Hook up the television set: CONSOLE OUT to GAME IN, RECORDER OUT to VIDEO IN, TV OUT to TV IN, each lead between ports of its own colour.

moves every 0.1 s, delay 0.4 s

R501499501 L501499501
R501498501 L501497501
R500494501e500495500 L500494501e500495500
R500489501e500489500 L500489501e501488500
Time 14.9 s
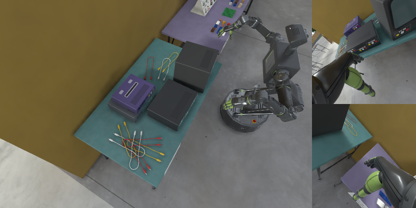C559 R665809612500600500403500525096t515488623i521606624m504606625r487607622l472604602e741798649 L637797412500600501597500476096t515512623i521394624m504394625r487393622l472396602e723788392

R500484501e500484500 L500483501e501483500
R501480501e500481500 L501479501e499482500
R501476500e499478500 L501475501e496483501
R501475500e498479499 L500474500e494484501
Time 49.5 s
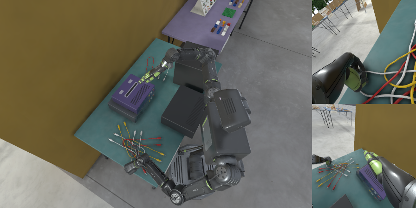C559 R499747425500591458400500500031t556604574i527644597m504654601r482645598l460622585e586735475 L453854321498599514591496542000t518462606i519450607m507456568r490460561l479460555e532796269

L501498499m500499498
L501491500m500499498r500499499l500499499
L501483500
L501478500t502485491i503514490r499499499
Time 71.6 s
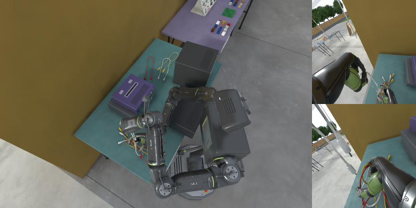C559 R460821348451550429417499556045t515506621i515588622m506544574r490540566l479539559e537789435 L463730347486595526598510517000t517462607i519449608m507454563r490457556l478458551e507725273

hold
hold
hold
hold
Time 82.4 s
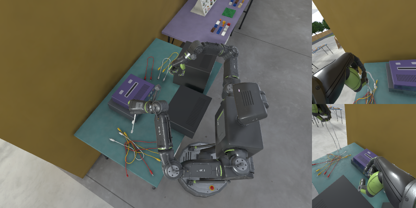C559 R544747449492590458402500518011t517528606i518566607m506544574r490540566l478539559e646735482 L478735386482591537597523490000t517462607i519449608m507454563r490457555l478458551e526733300

B443483447
B449484452
B457486459
B466489467
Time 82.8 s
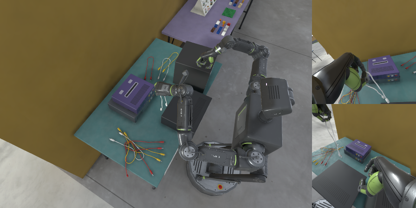C559 R586747462486591460406500534011t517528606i518566607m506544574r490540566l478539559e685735480 L511735411488591539594523475000t517462607i519449608m507454563r490457555l478458551e542733316

B475492477
B485495486
hold
hold
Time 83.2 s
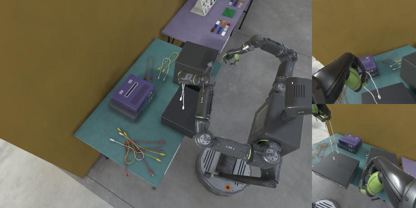C559 R631747469479590463413500548011t517528606i518566607m506544574r490540566l478539559e733736470 L548734430494591541589524460000t517462607i519449608m507454563r490457555l478458551e565733332

B500500500
hold
hold
hold
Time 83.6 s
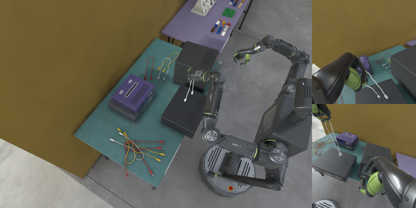C559 R641747469478591464414500552011t517528606i518566607m506544574r490540566l478539559e740736468 L556735433496591541587523457000t517462607i519449608m507454563r490457555l478458551e568733334

hold
L489499505502501501500
L478499513504503502500
L472498519506504503500t501490494i502510493
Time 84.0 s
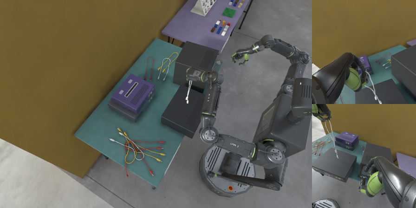C559 R640747469478591463414500552011t517528606i518566607m506544574r490540566l478539559e741735467 L556735434496591541587523457000t517462607i519449608m507454563r490457555l478458551e568733334

L470496519507505504500t502488493i503512492
L475497514506504503500t502486491i503513490
L483500508505503502500t502484490i503515489
L491500502504501502500t503483489i504516488
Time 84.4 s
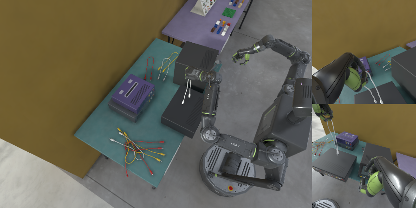C559 R640747469478591464414500552011t517528606i518566607m506544574r490540566l478539559e741736467 L551735437496590543586526455000t517462607i519449608m507454563r490457555l478458551e569734335

Lt502483489
Lt502488493i503512492m500500499l501500499
Lt501491495i502509494
L500499499
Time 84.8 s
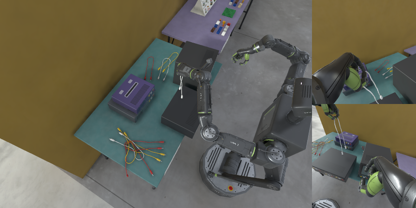C559 R640747469478591463414500552011t517528606i518566607m506544574r490540566l478539559e741735467 L540735445495586551582533452000t518461607i519449608m507454563r490457555l478458551e570736338

hold
Lm500500501l500500501
hold
hold
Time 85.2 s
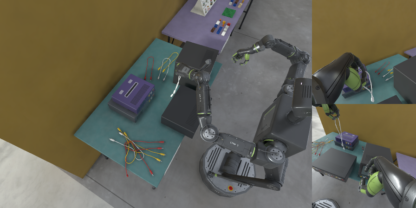C559 R640747469478591464414500552011t517528606i518566607m506544574r490540566l478539559e741735467 L540735444494585552581534453000t517462607i519449608m507454562r490457555l478458550e570736338

hold
hold
hold
hold
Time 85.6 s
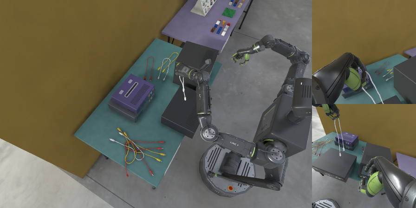C559 R640747469478591463414500552011t517528606i518566607m506544574r490540566l478539559e741735467 L540735445494585552582534453000t517462607i519449608m507454563r490457555l478458551e570736338

hold
hold
hold
hold
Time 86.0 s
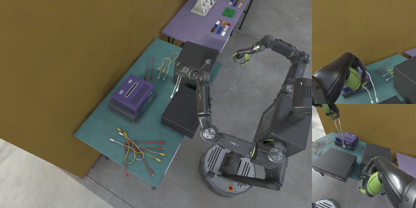C559 R640747469478591463414500552011t517528606i518566607m506544574r490540566l478539559e741735467 L540735445494585552582534453000t517462607i519449608m507454563r490457555l478458551e570736338

hold
hold
hold
hold
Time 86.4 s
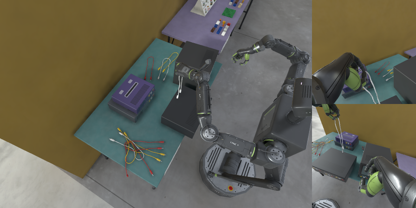C559 R640747469478591463414500552011t517528606i518566607m506544574r490540566l478539559e741735467 L540735445494585552582534453000t517462607i519449608m507454563r490457555l478458551e570736338

hold
hold
hold
hold
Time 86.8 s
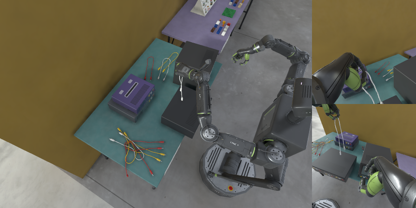C559 R640747469478591463414500552011t517528606i518566607m506544574r490540566l478539559e741735467 L540735445494585552582534453000t517462607i519449608m507454563r490457555l478458551e570736338

hold
hold
hold
hold
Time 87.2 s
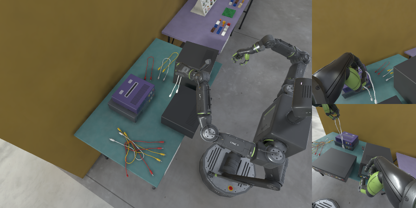C559 R640747469478591463414500552011t517528606i518566607m506544574r490540566l478539559e741735467 L540735445494585552582534453000t517462607i519449608m507454563r490457555l478458551e570736338

hold
hold
hold
hold
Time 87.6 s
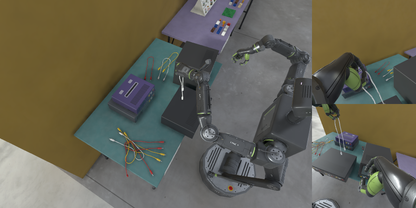C559 R640747469478591463414500552011t517528606i518566607m506544574r490540566l478539559e741735467 L540735445494585552582534453000t517462607i519449608m507454563r490457555l478458551e570736338

hold
hold
hold
hold
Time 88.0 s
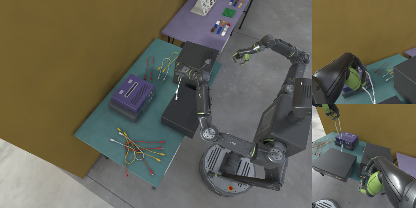C559 R640747469478591463414500552011t517528606i518566607m506544574r490540566l478539559e741735467 L540735445494585552582534453000t517462607i519449608m507454563r490457555l478458551e570736338

hold
hold
hold
hold
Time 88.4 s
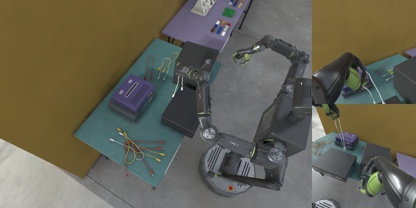C559 R640747469478591463414500552011t517528606i518566607m506544574r490540566l478539559e741735467 L540735445494585552582534453000t517462607i519449608m507454563r490457555l478458551e570736338

hold
hold
hold
hold
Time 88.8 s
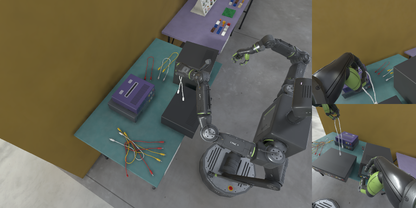C559 R640747469478591463414500552011t517528606i518566607m506544574r490540566l478539559e741735467 L540735445494585552582534453000t517462607i519449608m507454563r490457555l478458551e570736338

hold
hold
hold
hold
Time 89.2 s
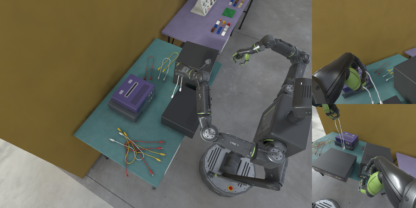C559 R640747469478591463414500552011t517528606i518566607m506544574r490540566l478539559e741735467 L540735445494585552582534453000t517462607i519449608m507454563r490457555l478458551e570736338

hold
hold
hold
hold
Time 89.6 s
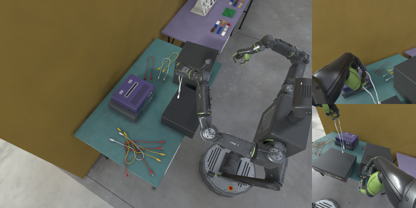C559 R640747469478591463414500552011t517528606i518566607m506544574r490540566l478539559e741735467 L540735445494585552582534453000t517462607i519449608m507454563r490457555l478458551e570736338

hold
hold
hold
hold
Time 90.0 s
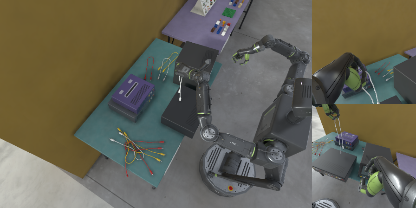C559 R640747469478591463414500552011t517528606i518566607m506544574r490540566l478539559e741735467 L540735445494585552582534453000t517462607i519449608m507454563r490457555l478458551e570736338

hold
hold
hold
hold
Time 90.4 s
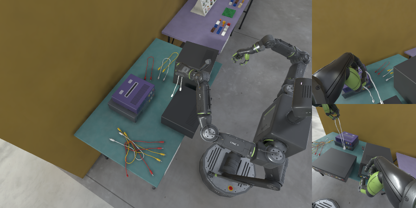C559 R640747469478591463414500552011t517528606i518566607m506544574r490540566l478539559e741735467 L540735445494585552582534453000t517462607i519449608m507454563r490457555l478458551e570736338

hold
hold
hold
hold
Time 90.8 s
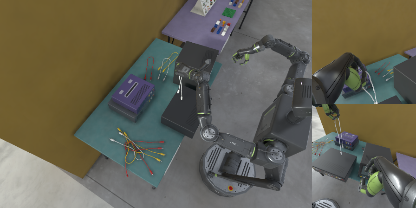C559 R640747469478591463414500552011t517528606i518566607m506544574r490540566l478539559e741735467 L540735445494585552582534453000t517462607i519449608m507454563r490457555l478458551e570736338

hold
hold
hold
hold
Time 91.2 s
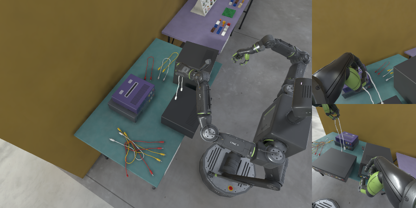C559 R640747469478591463414500552011t517528606i518566607m506544574r490540566l478539559e741735467 L540735445494585552582534453000t517462607i519449608m507454563r490457555l478458551e570736338

hold
hold
hold
hold
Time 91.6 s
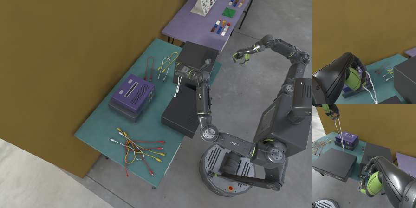C559 R640747469478591463414500552011t517528606i518566607m506544574r490540566l478539559e741735467 L540735445494585552582534453000t517462607i519449608m507454563r490457555l478458551e570736338

hold
hold
hold
hold
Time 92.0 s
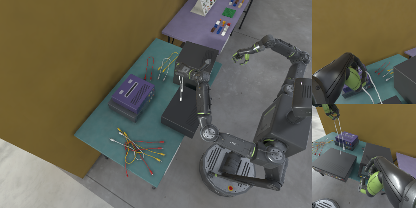C559 R640747469478591463414500552011t517528606i518566607m506544574r490540566l478539559e741735467 L540735445494585552582534453000t517462607i519449608m507454563r490457555l478458551e570736338

hold
hold
hold
hold
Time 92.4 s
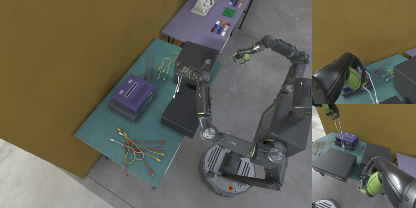C559 R640747469478591463414500552011t517528606i518566607m506544574r490540566l478539559e741735467 L540735445494585552582534453000t517462607i519449608m507454563r490457555l478458551e570736338

hold
hold
hold
hold
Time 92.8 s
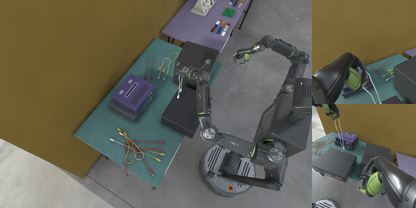C559 R640747469478591463414500552011t517528606i518566607m506544574r490540566l478539559e741735467 L540735445494585552582534453000t517462607i519449608m507454563r490457555l478458551e570736338

L505504496499500500500
L510509495
L513514493498500499500
L517517490498500498500e497509492
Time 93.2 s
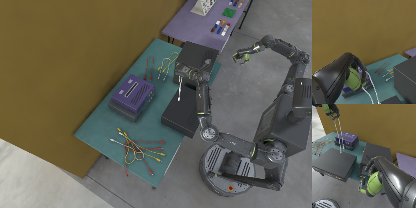C559 R640747469478591463414500552011t517528606i518566607m506544574r490540566l478539559e741735467 L540735445494585552582534453000t517462607i519449608m507454563r490457555l478458551e570736338

L523523487497499498500e496510488
L527527484496499498500t501489494i502510493
L529528483495499497500
L530528482495500497500t502488493i503512492
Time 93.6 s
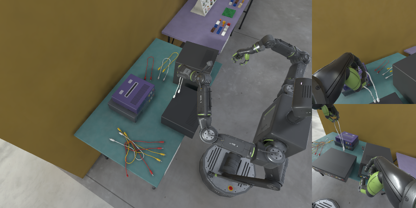C559 R640747469478591463414500552011t517528606i518566607m506544574r490540566l478539559e741735467 L544740443495586550582532452000t517462607i519449608m507454563r490457555l478458551e568740335

L530528482495500498500t502486491i503513490
L530528482495499498500t502484490i503515489
L529528482495499497500t503482489i504516488
L529528482495500497500t503480487i504517486e500511494
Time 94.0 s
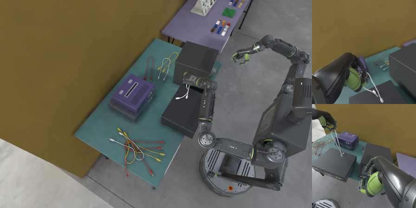C559 R640747469478591463414500552011t517528606i518566607m506544574r490540566l478539559e741735467 L554750437497589546583527452000t517462607i520449608m507454563r490457555l478458551e567744331

L530529482495500497500
L529529482495500498500
L528529482495500498500t503482489i504516488
L528529483495499497500t502484490i503515489
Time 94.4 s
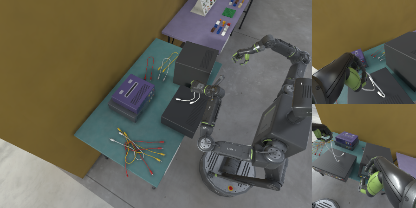C559 R640747469478591463414500552011t517528606i518566607m506544574r490540566l478539559e741735467 L569765428500592539585521451000t517462607i519449608m507454563r490457555l478458551e567752327

L528530483495499497500t502486492i503513491m500500499
L528531483495500498500t502490494i502509494e504514500
L528531483495500498500
L527531484495500497500
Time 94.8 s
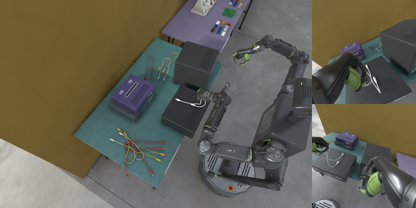C559 R640747469478591463414500552011t517528606i518566607m506544574r490540566l478539559e741735467 L581778420503595532586515450000t517462607i519449608m507454563r490457555l478458551e568759326

L526533485495500497500m500500501
L525534485495500498500
L524534486495500497500e508517501
L521534487495500497500e508516500
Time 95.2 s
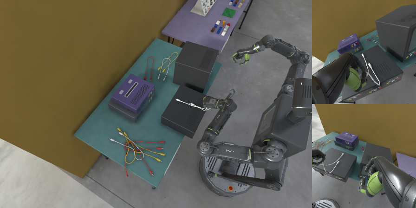C559 R640747469478591463414500552011t517528606i518566607m506544574r490540566l478539559e741736467 L594792413506597525586508450000t517462607i519449608m507454562r490457555l478458551e571767325

L516532489495500498500e508515500
L512529492496500498500
L508523495
L504517497t502490494
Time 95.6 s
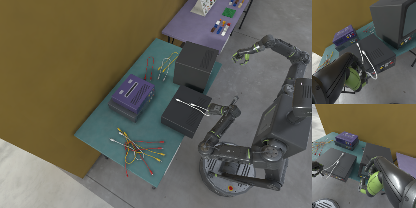C559 R640747469478591463414500552011t517528606i518566607m506544574r490540566l478539559e740736467 L605808407510598518587501450000t517462607i519449608m507454563r490457555l478458551e574775325

L501509498499500500500t501494496i501503496m499500502r500501502l500501501
Lt501503500i499493499m499502507r500501504l501501503
Lt501508501i498487500m500501507r500502508l501503506
Lt501511502i498486501m500501504r500501505l501502507
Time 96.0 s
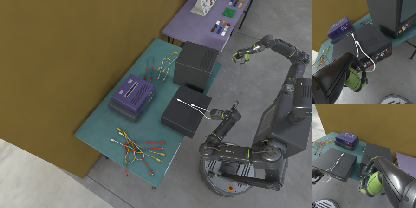C559 R640747469478591463414500552011t517528606i518566607m506544574r490540566l478539559e740736467 L609820404512598514587497450000t517462607i519449608m507454563r490457555l478458551e577780324

Lm500500502
Lt500502499i500497500m500500502r500500502
Lm500500504l500500501
Li500501500m500500504r500500502
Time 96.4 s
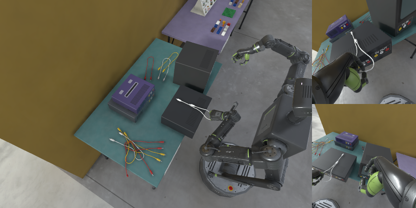C559 R640747469478591463414500552011t517528606i518566607m506544574r490540566l478539559e740736467 L609821404512599513587496450001t517465607i519443607m506456569r490458560l478460554e577780324

L500498499r500500502
hold
L499497499r500501501
L498496500
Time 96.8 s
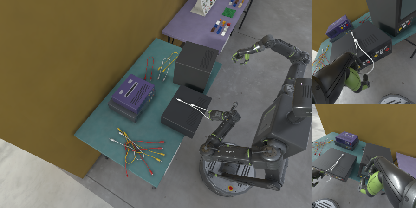C559 R640747469478591463414500552011t517528606i518566607m506544574r490540566l478539559e740736467 L609821404512599513587496450011t518472607i518434608m506456573r490459564l478461559e577780324

L497494500
L497491501
L497485501
L498480500e495489505
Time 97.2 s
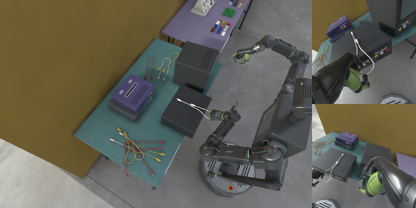C559 R640747469478591463414500552011t517528606i518566607m506544574r490540566l478539559e740736467 L609820404512599513587496450011t518471607i517435608m506456574r490460566l478461559e577780324

L499476499e495487507
L500473499e496488508
L500476499e497491507
L500481499e498493506
